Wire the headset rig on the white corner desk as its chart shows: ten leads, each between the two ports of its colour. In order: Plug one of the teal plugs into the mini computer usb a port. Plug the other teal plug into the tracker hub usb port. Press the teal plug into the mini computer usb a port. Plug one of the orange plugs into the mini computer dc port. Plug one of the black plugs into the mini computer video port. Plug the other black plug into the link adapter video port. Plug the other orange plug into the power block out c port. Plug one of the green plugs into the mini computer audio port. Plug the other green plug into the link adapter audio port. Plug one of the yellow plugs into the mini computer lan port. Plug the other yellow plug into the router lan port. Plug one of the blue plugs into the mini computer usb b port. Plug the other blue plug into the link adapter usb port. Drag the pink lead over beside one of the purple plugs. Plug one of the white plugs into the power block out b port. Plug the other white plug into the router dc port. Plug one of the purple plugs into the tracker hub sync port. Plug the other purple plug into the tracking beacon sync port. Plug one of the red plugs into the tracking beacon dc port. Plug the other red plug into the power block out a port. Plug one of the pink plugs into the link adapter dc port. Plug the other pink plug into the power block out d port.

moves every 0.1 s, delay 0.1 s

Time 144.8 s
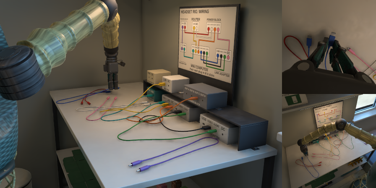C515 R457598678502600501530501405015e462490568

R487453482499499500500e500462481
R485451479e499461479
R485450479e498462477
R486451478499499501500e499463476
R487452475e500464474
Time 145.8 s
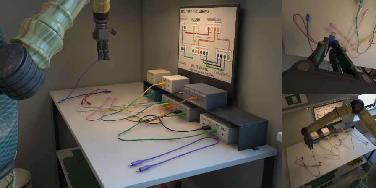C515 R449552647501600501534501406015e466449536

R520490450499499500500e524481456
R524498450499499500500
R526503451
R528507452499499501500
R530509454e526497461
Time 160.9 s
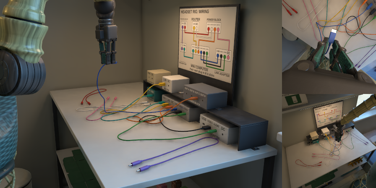C515 R465548572502600502574500433015e449416477

R507502488500502500500e564520469
R506502489500502500500e551520473
R509502485500502500500e552524472
R513503481500503500500e560532467
R516505479500504500500e564540465
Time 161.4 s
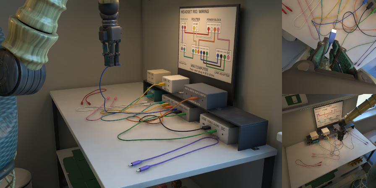C515 R470549564502600503571501430015e481429460

R517505479499504500500e561546466
R518506480499503500500e556549467
R520507479499503499500e552553467
R522508479500504499500e549558467
R524509479500505500500e545563468
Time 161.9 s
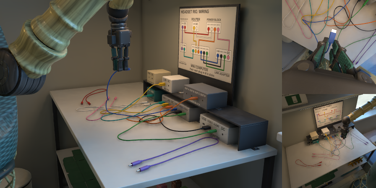C515 R481552553503600504566501425015e512457442

R526510480499505500500e540565470
R528511480499504499500e535568472
R531513480499504499500e531572473
R534514481499505499500e526573475
R536515482499505499500e520573477
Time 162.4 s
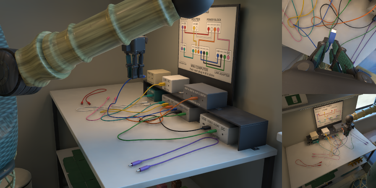C515 R498558543503600504558501419015e531496426

R537516482499505499500e515576479
R538516481499506498500e510576481
R541518480499506498500e505576483
R544519480500506498500e500571483
R543522479500506499500e494556482
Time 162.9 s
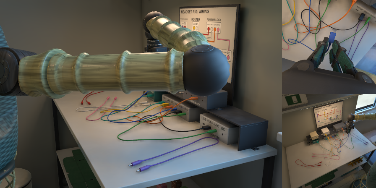C515 R520567532505600504549501413015e535539415

R541524480499506498500
R539532480499506498500
R531540484500504499500
R519545492500502498500
R508547498
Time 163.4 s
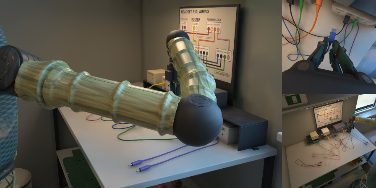C515 R538586524507600504540501409015e530559406

R503543502
R503536503e498497496
R507526505e501490499
R513516507500500500500
R512508506
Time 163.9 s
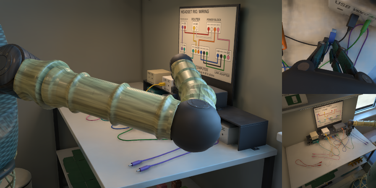C515 R543604526507600503540500408015e530557405

R506501503
hold
hold
hold
hold
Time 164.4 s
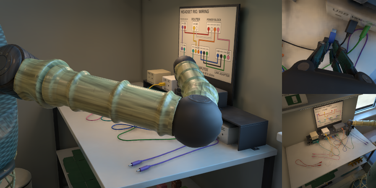C515 R545604527507600503540500408015e530557405

hold
R499499501
hold
hold
hold
R506497503
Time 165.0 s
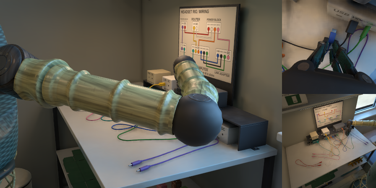C515 R544604527507600503540500408015e530556406

R514496507
R515496508500501499500
R511498505
R508498503
R506499503
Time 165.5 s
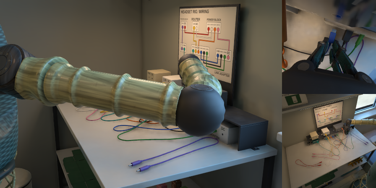C515 R550603530508600503539500408015e532551409

R503500503
hold
hold
R498499499
R496498499
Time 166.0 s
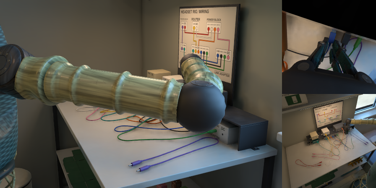C515 R552603530508600503539500408015e533550409

R499498500
R502498501
R502499501
hold
hold
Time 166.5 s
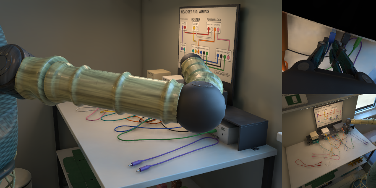C515 R552602530508600503539500408015e533550409

R498500500
R496501499
R498502500
R502502501
hold
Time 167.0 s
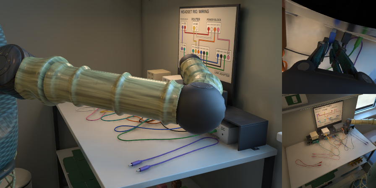C515 R551603530508600503539500408015e533550409

hold
R499500500
R497499499
R497496499
R498494500
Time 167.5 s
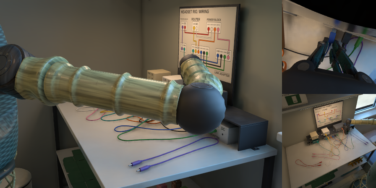C515 R551603530508600503539500408015e532551409

R501496501
R503498502
hold
R501499501
hold
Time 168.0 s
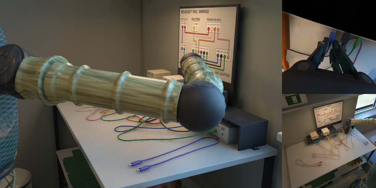C515 R552602530507600503539500408015e533550409

hold
R498499500
R496500499
R496503498
R498505499
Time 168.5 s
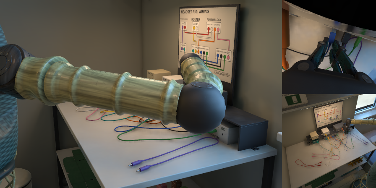C515 R551603530508600503539500408015e532551409

R501504501
R504501502
hold
R501499501
hold
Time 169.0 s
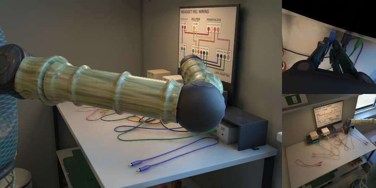C515 R551604530508600503539500408015e533550409

hold
R499499500
R497499499
R496498500
R498496502
R501496503
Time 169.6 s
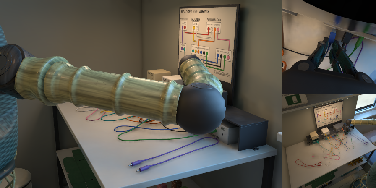C515 R551603530508600503539500408015e533550409

R503498502
hold
hold
R499499499
R498499497
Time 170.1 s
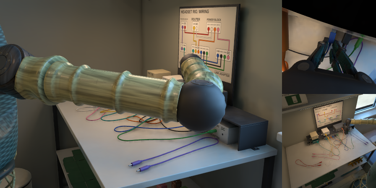C515 R551603530508600503540500408015e533550409

R500499498
R503500500
hold
R501500500
hold
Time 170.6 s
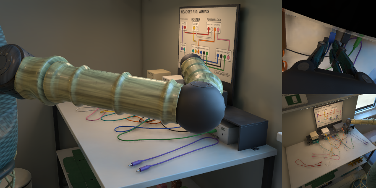C515 R552603530508600503539500408015e533550409

hold
R499500499
R497500498
R497500498500500500500
hold
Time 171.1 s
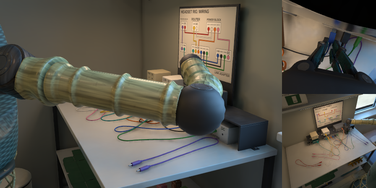C515 R551603529508600504539500408015e532551408

hold
hold
R492499498
R485500495501500499500
R482501493501500497500
R482502492501499496500
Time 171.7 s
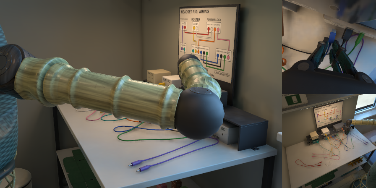C515 R547603528509599504539500408015e530556405

R483502493501499496500e492521490
R486502494501499497500
R492501497501500498500
hold
hold
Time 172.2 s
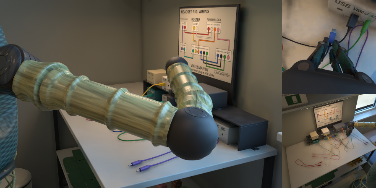C515 R541604525515599507540500408015e528563402

hold
hold
Re501492498
Re502485498
Re502484498
Re501488498
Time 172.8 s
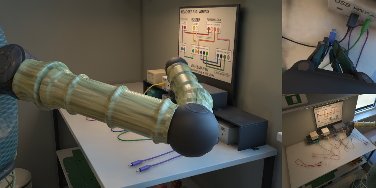C515 R541604525515599507540500408015e528558401

Re501490498
Re501490498
Re501491499
Re501490499
Re501491499
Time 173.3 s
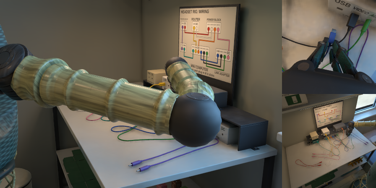C515 R541604525515599507540500408015e529553401

Re501490499
hold
Re501492500
hold
Re501492501
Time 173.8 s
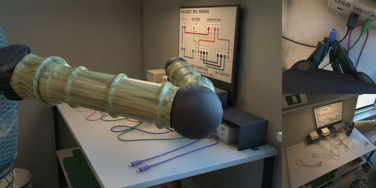C515 R541604525515599507540500408015e529549401

hold
R499500500e501493501
Re501492500
hold
Re500496499
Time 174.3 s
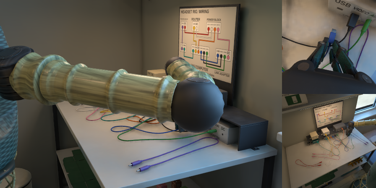C515 R541604525515599506540500408015e529545401

hold
Re501493499
hold
Re501494500
hold
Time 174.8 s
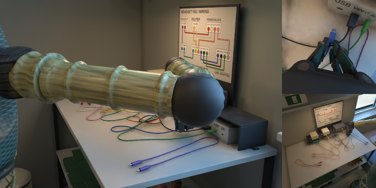C515 R541604525515599506540500408015e530542401

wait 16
Re500489499
Re500489499
Re500489499
Re500489499
Re500488499
Re500488499
Re500488499
Re500488499
Re500488499
Re500488499
Re499488499
Re499488499
Re500488499
R500500499
hold
hold
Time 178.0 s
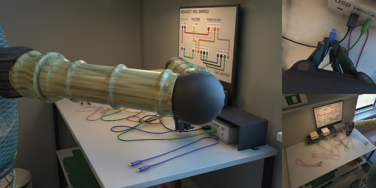C515 R541604524515599506540500408015e529542401

hold
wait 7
R506498505
R513496509501501499500
R516496510
R514498508
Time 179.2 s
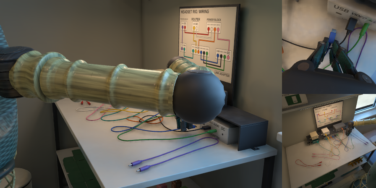C515 R545603527515599507539500408015e531542404

R512498506500500499500
R509499505
R505499503
hold
hold
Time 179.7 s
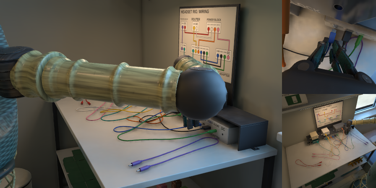C515 R550603530516598507539500408015e532541406

hold
R502499501
R505499502
R506500503
R506500503
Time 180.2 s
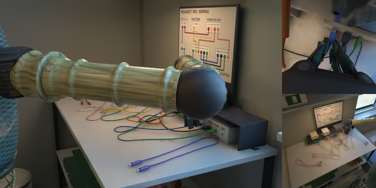C515 R551603530516598507539500408015e532541407

R506499503
R507500504
R506500503
hold
R504500502
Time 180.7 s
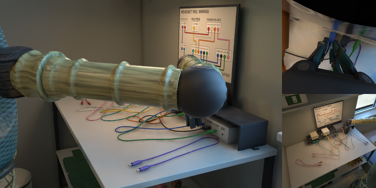C515 R553603531515599506539500408015e533541408

hold
R502500501
R500500500
R498500500
R497499500
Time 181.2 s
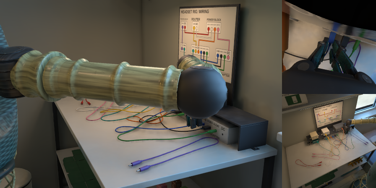C515 R553603531516598507539500408015e532541407

hold
hold
R497499499500500500510
hold
hold
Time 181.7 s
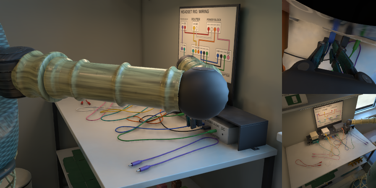C515 R553603531516598507540500408025e532541407

R499499501
R498493501
R495483499
R494471498
R497461499
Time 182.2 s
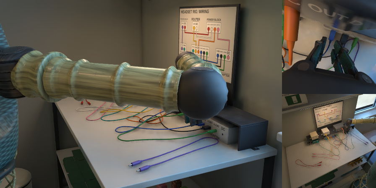C515 R551596530516598507539500408025e532541406

R494455500
R487453502500500501500
R474460504499500502500
R458473506498500503500
R448486507498500503540
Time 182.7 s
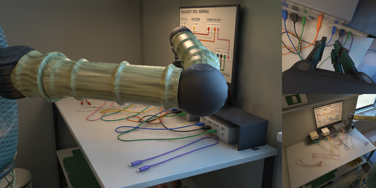C515 R540575531514599507539501408025e533539409

R444494508498499503540
R446501507498499504540
R451507507498500504540
R462512505499500503517
R476515504
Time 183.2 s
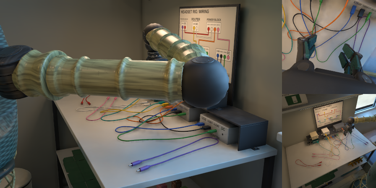C515 R515577534510599504540500408081e536537416

R487513502499500502500
hold
hold
R499500500
R499500500
hold
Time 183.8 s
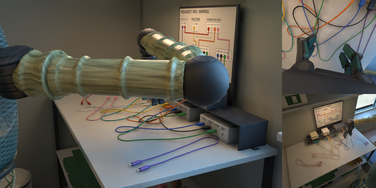C515 R512580535508600503540500408081e536537417

hold
R500500500
hold
R500500500
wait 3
B500500492
B500500476
R500499497 B500500460
